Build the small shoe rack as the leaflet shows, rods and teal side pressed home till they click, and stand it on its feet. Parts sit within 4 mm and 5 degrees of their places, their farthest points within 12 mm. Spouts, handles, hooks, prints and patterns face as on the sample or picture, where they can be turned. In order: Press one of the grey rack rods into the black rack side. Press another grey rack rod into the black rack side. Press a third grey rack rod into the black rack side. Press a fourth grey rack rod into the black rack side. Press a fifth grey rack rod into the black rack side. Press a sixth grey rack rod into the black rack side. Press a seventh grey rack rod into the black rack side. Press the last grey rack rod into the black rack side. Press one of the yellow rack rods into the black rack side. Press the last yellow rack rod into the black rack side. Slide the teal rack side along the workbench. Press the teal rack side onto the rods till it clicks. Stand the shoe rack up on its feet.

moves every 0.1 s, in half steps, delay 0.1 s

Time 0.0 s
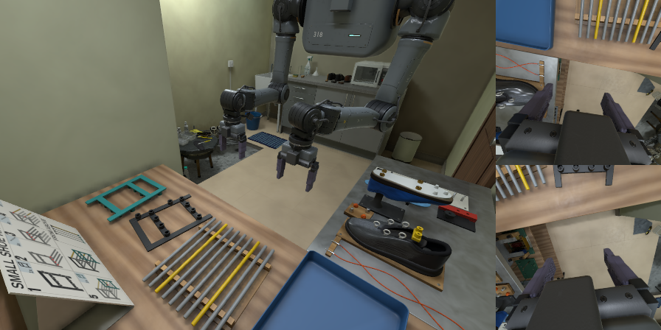C530 R489608458500600500423500564094e540561533 L541602401500600500423500564094e619559446

hold
B500498496
B500493486
B500485472
B500478458
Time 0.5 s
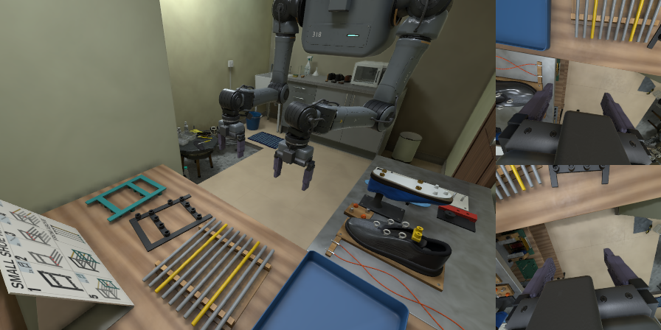C530 R487608461500600500424500565094e539561534 L539602402500600500424500565094e617559446

B501472447
B503467439
B505462432
B507460429
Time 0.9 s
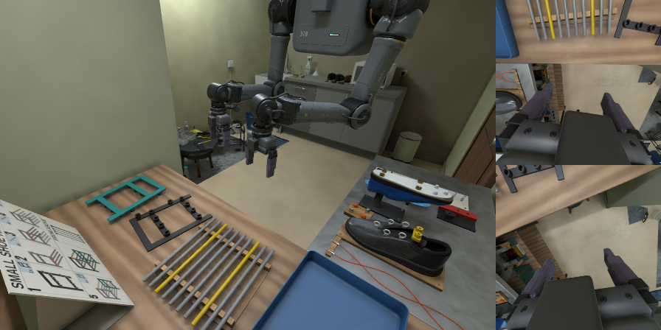C530 R470608490500600500438500578094e536561550 L510602423500600500438500578094e599559451

B509460428
B511462431
B513465437
B513470445
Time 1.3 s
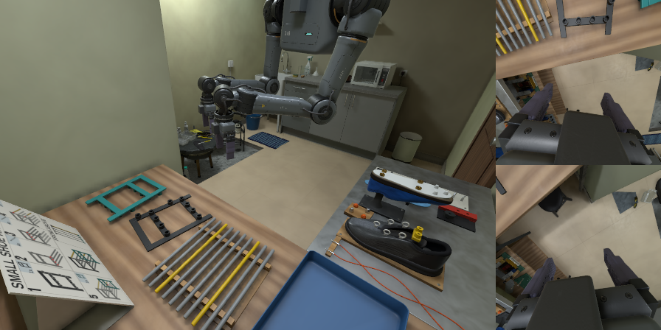C530 R454608528500600500456500590094e532561572 L478602453500600500456500590094e571559461

B512476455
B509483467
B505490481
hold
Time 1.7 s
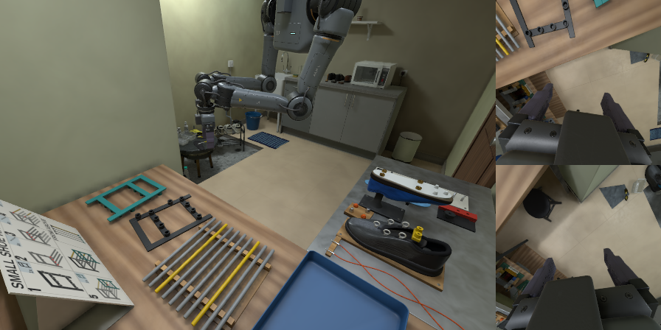C530 R447607548500600500467500594094e529561585 L462602472500600500467500594094e552559470

hold
hold
hold
hold
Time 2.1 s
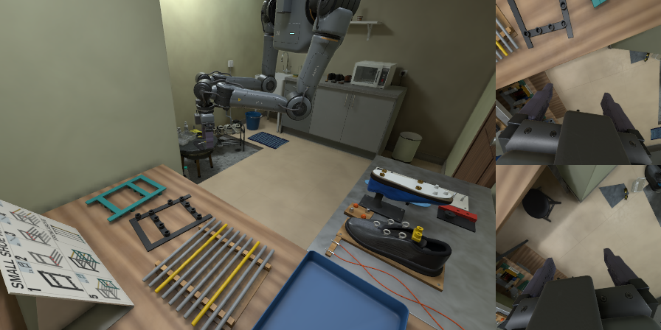C530 R447608550500600500468500595094e529561586 L462602473500600500468500595094e551559471

hold
R504496501500498503460 L499498484500496500460
R510492503498496506460 L496496465499492502460
R519484504496492512460 L492492435498488503460
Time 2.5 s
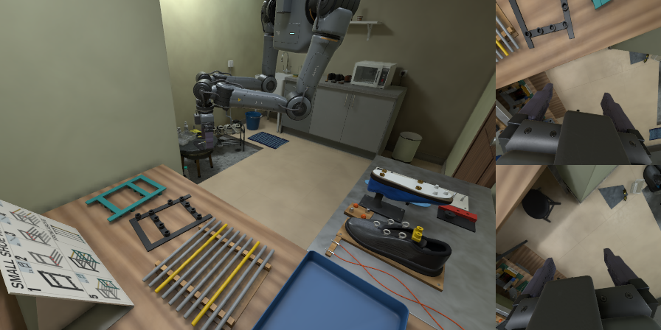C530 R447607550498600500467499594094e530561587 L461602470500600500466500594094e551559470

R526476504494486518500 L490490411498482503500
R534468504495484521500 L489488399498478503460
R537462507496484522460 L488486396496478502460
R536464508496484522460 L488486393495478504460
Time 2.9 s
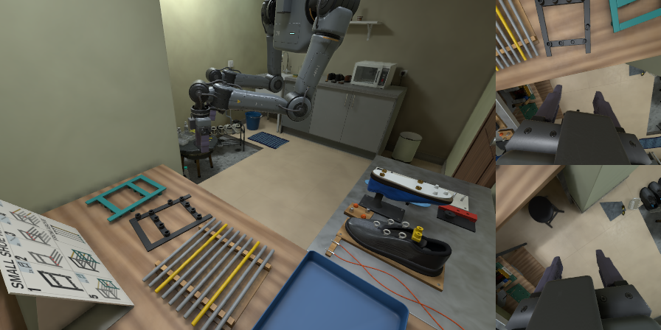C530 R454601551485599495458498591059e540561593 L459600451498600498453501588054e549558466

R531468505496484519470 L488486393497478505472
R523476502496488512500 L491486393497478505500
R513484502497494508500 L489486391495478504500
R507494500499498504500 L489486391495478504500
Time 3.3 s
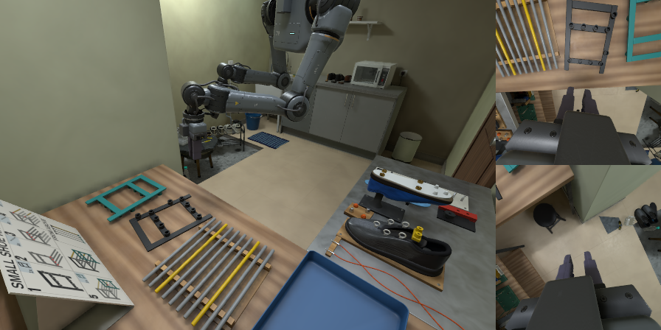C530 R460594552473596491449494586024e551558603 L457597427495600495439501579019e545556459

L490486394497478505500
L490484394497478505500
L491484393497478505500
L493486397498480503500
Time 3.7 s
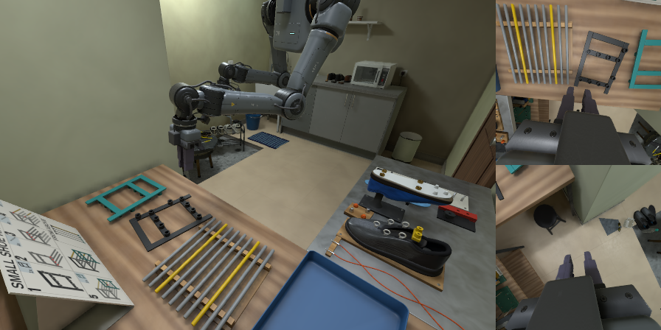C530 R461594552472596490449494586024e552557605 L455593402493599491426501567019e539552450

L493488407498482503500
L496488430498486503500
L497492456496490502500
L498498482
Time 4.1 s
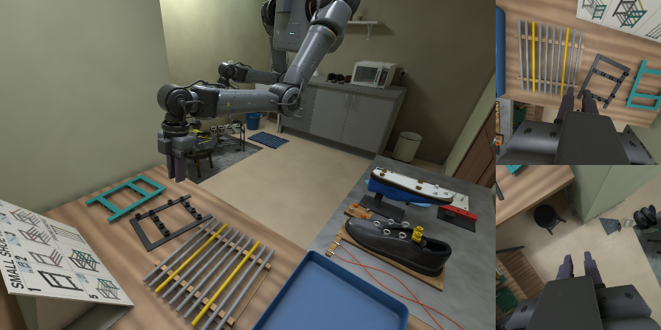C530 R461594552472596490449494586024e552557605 L454591384492599489418500558019e533546441

hold
L500500500500500500500
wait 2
R500504500 L500506500
R500514500e503514495 L500514500e502516501
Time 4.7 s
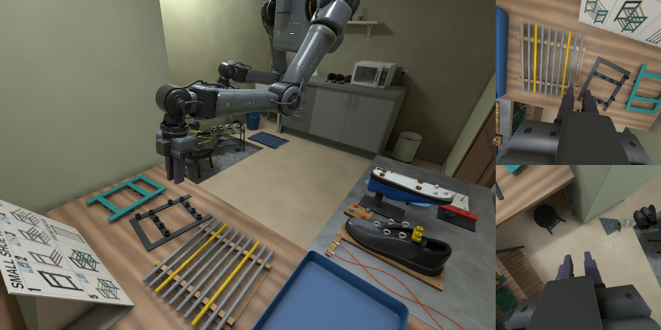C530 R461594552472596490449494586024e552557605 L453591383492599488417500556019e532545440

R500524500e503528495 L502524501e500528500
R500532500e502536497 L502532501e500536500
R500540500e501538498 L500540500e500538500
R500548500e502540501 L500548500e500542500
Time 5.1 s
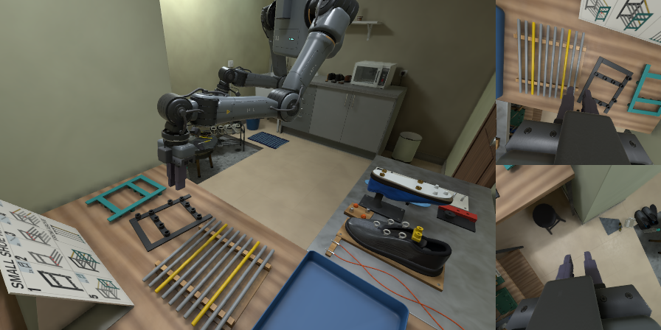C530 R460600552472596490449494586024e552562604 L454597383492599488418500557019e532550440

R500550500e500540503 L500550500e502542501
R500544500e502540501 L500544500e500540500
R500538500e502540501 L500538500e500540500
R500538500e500540500 L500538500e500540500
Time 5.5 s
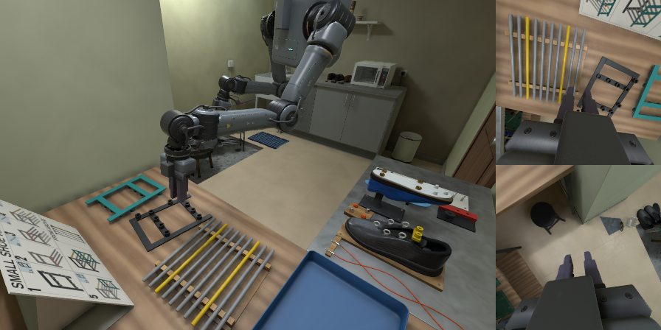C530 R461610552472596491449494586024e552571604 L454606383492599488418500557019e533560440

R500540500e500540500 L500542500e500540500
R500538500e500540500 L500540500e500540500
R500540500e500540500 L500538500e500540500
R500540500e500540500 L500538500e500540500
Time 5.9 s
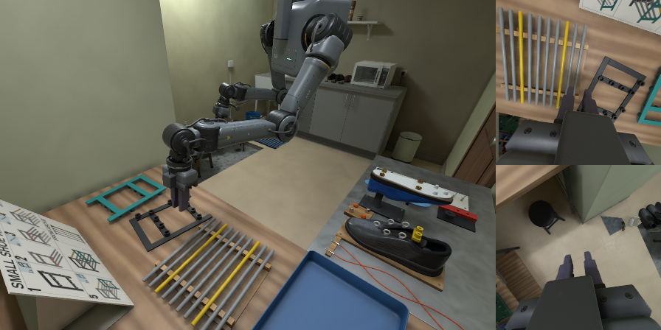C530 R461620552472596490449494586024e552580604 L454616383492599488418500557019e533569440

R500540500e500540500 L500540500e500540500
R500540500e500540500 L500542500e500540500
R500538500e500540500 L500538500e500540500
R500538500e500540500 L500538500e500540500
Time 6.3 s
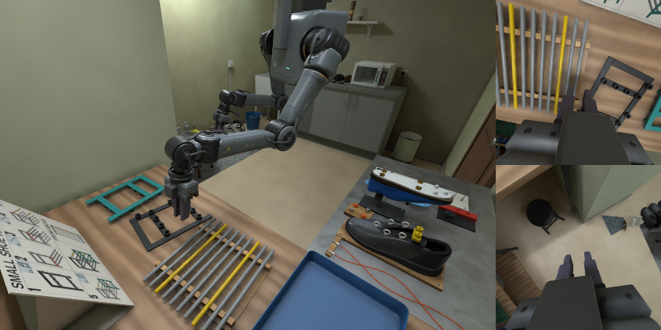C530 R461629552472596491449494586024e552589604 L454626383492599488418500557019e533578440

R500540500e500540500 L498540499e500540500
R500540500e500540500 L500538500e500540500
R500540500e500540500 L500538500e500540500
R500540500e500540500 L500540500e500540500
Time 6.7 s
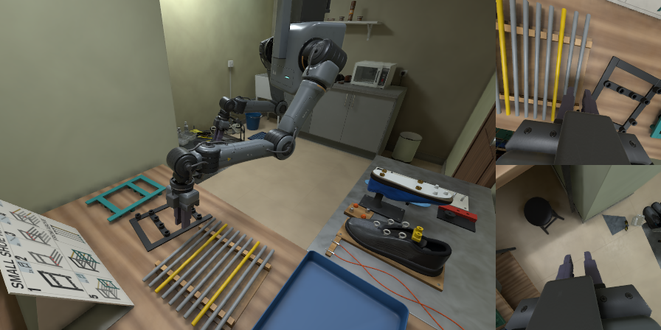C530 R461637552472596491449494586024e552598604 L453633383492599488417500557019e533587440

R500540500e500540500 L500542500e500540500
R500538500e501540498 L500538500e500540500
R500538500e501540498 L500538500e500540500
R500534500e500540500 L500534500e500540500
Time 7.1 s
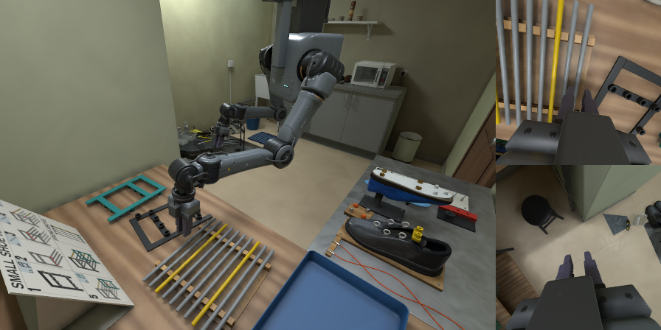C530 R461647552472596490449494586024e552607604 L453643383492599488418500557019e533596440

R500524500e498538499 L500526500e500536500
R500514500e500524497 L500514500e500522500
Re500508500
hold
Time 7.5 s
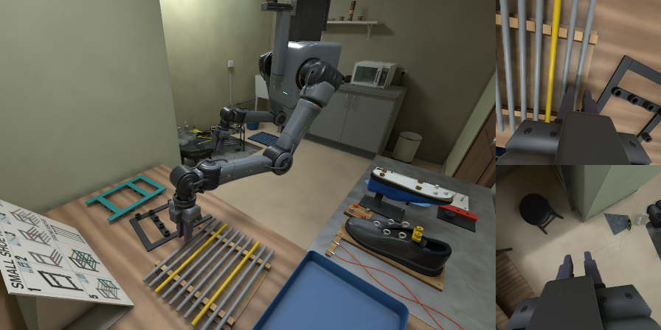C530 R461651553472596491449494586024e552615604 L454648383492599488417500556019e532603440

hold
hold
L502504501504500498500
L503508502509498494500
L503514502514498490500
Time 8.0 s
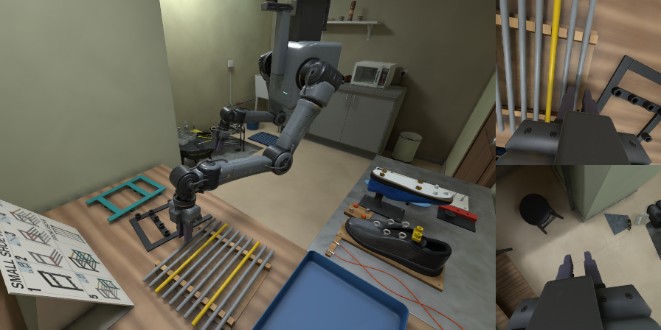C530 R461651553472596491449494586024e552615604 L454648383493599490417500557019e532603439

L505522503515500489500
L503532502510500493500
L502538501
L502534501503500500500
